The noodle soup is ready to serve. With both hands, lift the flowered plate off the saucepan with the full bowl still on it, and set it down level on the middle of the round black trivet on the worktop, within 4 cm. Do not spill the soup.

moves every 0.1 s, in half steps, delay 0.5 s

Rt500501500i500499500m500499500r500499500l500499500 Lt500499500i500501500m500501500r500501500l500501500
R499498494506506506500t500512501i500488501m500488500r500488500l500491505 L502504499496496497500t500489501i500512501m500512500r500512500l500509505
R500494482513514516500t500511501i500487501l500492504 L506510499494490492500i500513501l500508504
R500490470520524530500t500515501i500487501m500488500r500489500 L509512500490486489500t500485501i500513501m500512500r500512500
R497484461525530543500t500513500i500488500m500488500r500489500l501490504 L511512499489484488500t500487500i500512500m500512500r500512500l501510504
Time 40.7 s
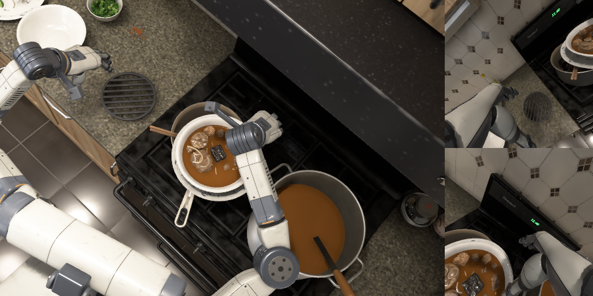C569 R551746349499600499567501574096t515488623i521606624m504606625r487607622l472604602e556716268 L450748381500600500433500426096t515512623i521394624m504394625r487393622l472396602e388741337

R497482456527532551500t500513500i500489500m500488500r500488500l500487502 L511512499489484488500t500487500i500512500m500512500r500512500l500513502
R497482456527532556500t500512500i500490500m500488500r500488500l500487501 L511512499490484489500t500488500i500510500m500512500r500512500l500513501
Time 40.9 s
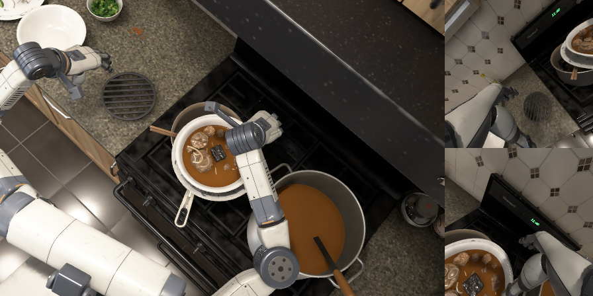C569 R551746349499600500567501574096t515489623i521604625m504606625r487606622l472603603e556716268 L450748381501600499433500426096t515511623i521396625m504394625r487394622l472397603e388741337

R498480458525534559500t500512500i500489500m500488500r500488500l500490500 L513512500490484489500t500488500i500511500m500512500r500512500l500510500
R498480458522534563500t500510500i500488500m500488500r500488500l500490499 L516512501489484488500t500490500i500512500m500512500r500512500l500510499
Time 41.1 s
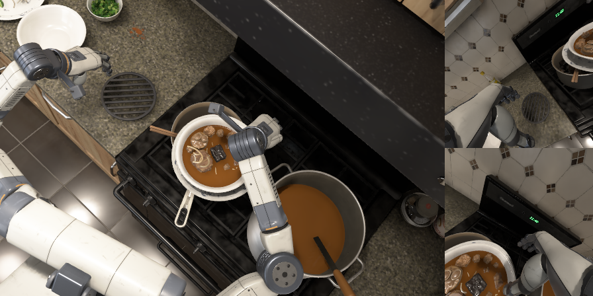C569 R550745346487599509574503567079t515500624i521592625m504594625r488595622l472595607e560718263 L451749381505600495438500422078t515500624i521408625m504406625r487405622l472405607e389743337

R496480462519532562500t500509500i500488500m500488500r500488500l500489500 L514512501491484487500t500491500i500513500m500512500r500512500l500511500
R496480463518532563500t500509500i500489500m500488500r500488500l500489500 L514512501491484487500t500491500m500512500r500512500l500511500
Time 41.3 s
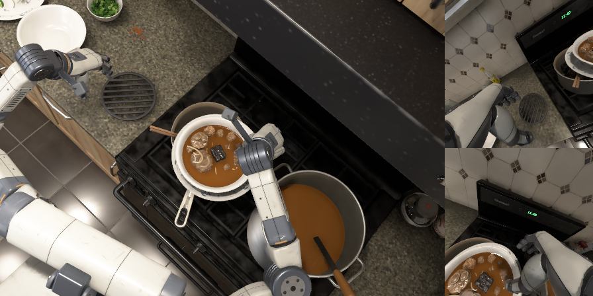C569 R549743341471593522581512558062t515509624i521584626m504587625r488587622l473588610e564721256 L452751381511599491443499418062t515492624i521416626m504414625r488413622l473412610e389745336

R497480465515530562500t500509500i500494500m500495500r500495500l500495500 L516512501490484489500t500491500i500506500m500505500r500505500l500505500
R498480467511532564500t500503500i500496500m500495500r500495500l500496500 L519512501489484488500t500497500i500504500m500505500r500505500l500504500
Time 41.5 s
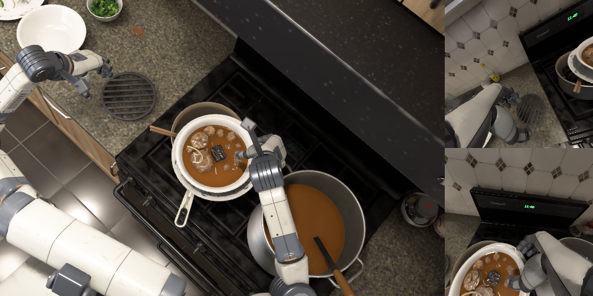C569 R549740337454582535584526549049t515515625i521579626m504580625r488580622l473580609e567725249 L454752381515598488448498415049t515485624i521421626m504420625r488420622l473420609e389746336

R498480470508530566500t500504500 L519510501489484488500t500496500
R497482472508530566500t500503499i500496499m500497499 L519510501490484489500t500496499i500504499m500503499
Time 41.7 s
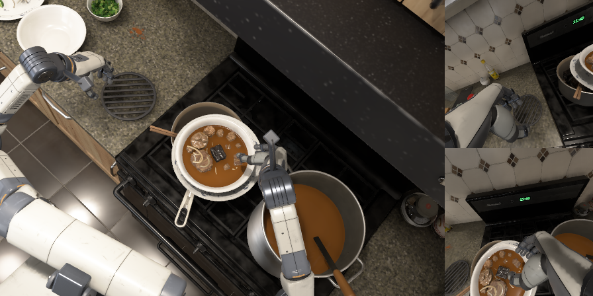C569 R548737333442566548581542541035t515521624i521571626m504572625r488573622l473573609e569729242 L456753381521597486453497412035t515479624i521430626m504428625r488428622l472427609e390747336

R498482474506530567500t501512497i500493498m500496499 L522510502490484489500t501488497i500507498m500504499
R497482477502526567500t500501500i500500499m500499500 L522510502489486488500t500499500i500499500m499500500
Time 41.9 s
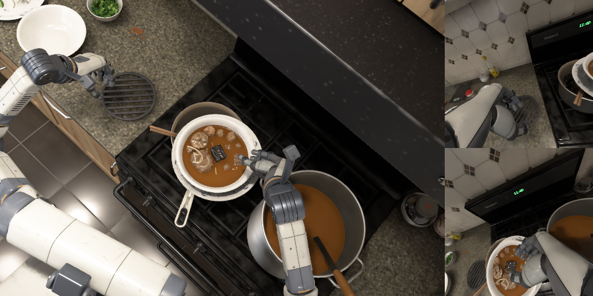C569 R547735331436553556576554536027t515525625i521566626m504567626r488567622l472568609e570731239 L457754381525595484457496410027t515475625i521434626m504434626r487433622l472432609e390748336

R499482480499526566500i500502501m500501501 L522510502489484488500i500497501m500499501
R498484483497526567500i500504501 L522512502489484488500i500496501
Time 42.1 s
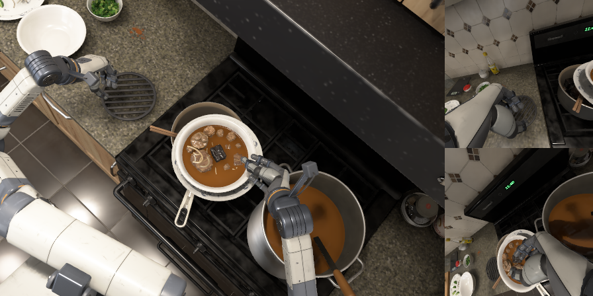C569 R547731327433530567561575528021t515528625i521564626m504564626r488565622l472566609e571736231 L460755381532593481464494407021t515472625i521436626m504436626r488435622l472434609e390749336

R498486483498526569500m500501500 L523510501491484487500
R499486485495524568500 L523508501492484489500
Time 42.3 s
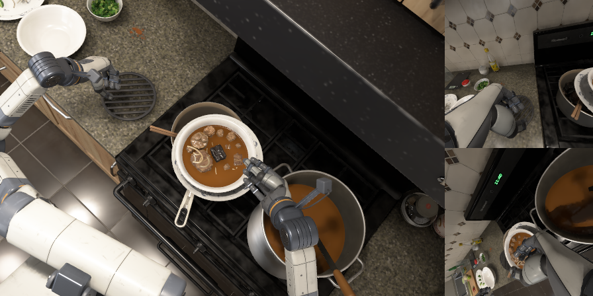C569 R547729325435516574548585524018t515530624i521562625m504563625r488564622l472566609e571737228 L462756381536591480468492406017t515470624i521438625m504437625r488436622l472434609e390750336

R499488489493522567500 L524508503490484489500
R500490491491520568500 L524510503489484488500
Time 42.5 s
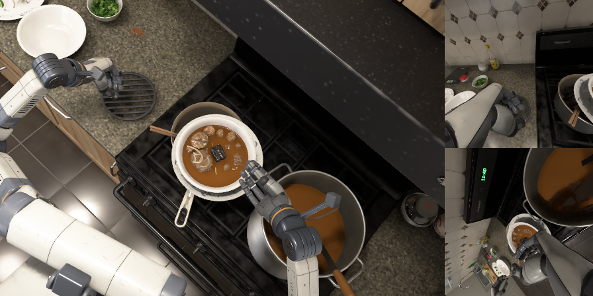C569 R547726322443496582521596519015t515533624i521562625m504562625r488564622l472565609e570740221 L465757381542588478475488404015t515468624i521438625m504437625r488436622l472435609e391750336

R500492491492520570500 L524508503489484488500
R499494494491520568500 L523508501490486489500
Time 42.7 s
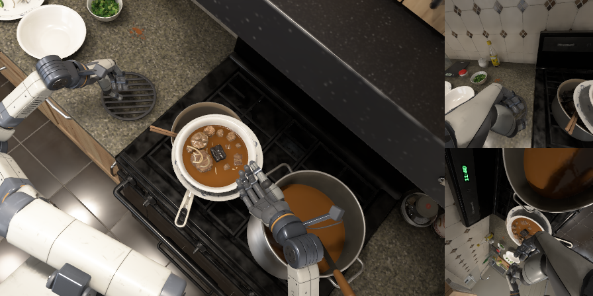C569 R547724321451487586503599517017t515531624i521563625m504563626r488564622l472565609e570740219 L467758381547585477478486403017t515469624i521437626m504437626r488436622l472435609e391751336

R503494496489518569500 L524508503489484488500
R503496496489516569500 L526506502489484488500
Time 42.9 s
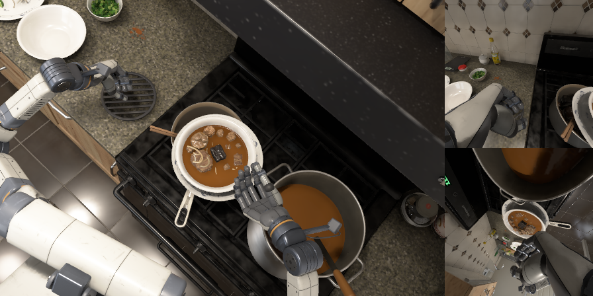C569 R547722319464478591480597515018t515531624i521563625m504563625r488564622l472565609e569742216 L470759382552583478484484403018t515470624i521437625m504437626r488436622l472435609e392752336

R504500498489516569500 L526506502490484489500
R503504501488516567500 L528506501489486492500
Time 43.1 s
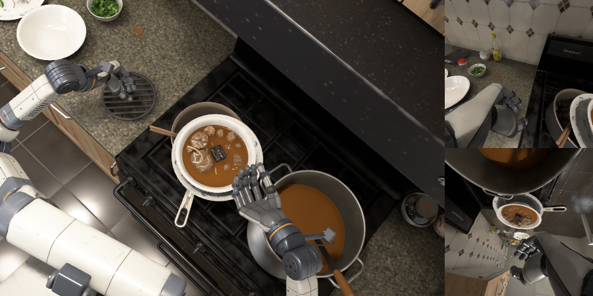C569 R548721319478474594456588514018t515531624i521563625m504563625r488564622l472565609e569742213 L473760382557579477489480403018t515470624i521437625m504437626r488436622l472435609e393752337

R503508501486514568500 L532504506486486499500
R504510503487514570500 L536504508484486504500
